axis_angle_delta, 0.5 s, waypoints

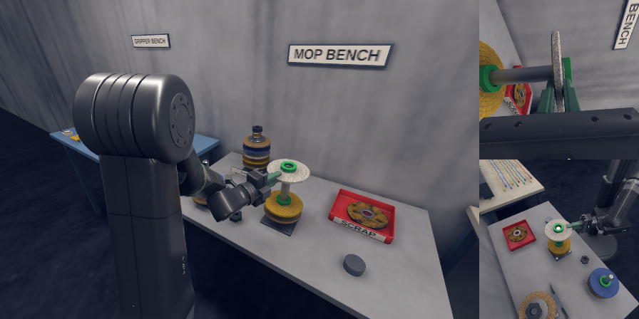R 288 -487 243, 6 -100 1, 0 1 100, 12. Camera -96 -54 633, 71 -51 -50, -58 -81 0

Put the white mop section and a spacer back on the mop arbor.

position: 0.0 -0.1 -9.4; rotation: 0.92 0.38 0.03 0.3; gripper: 0.0
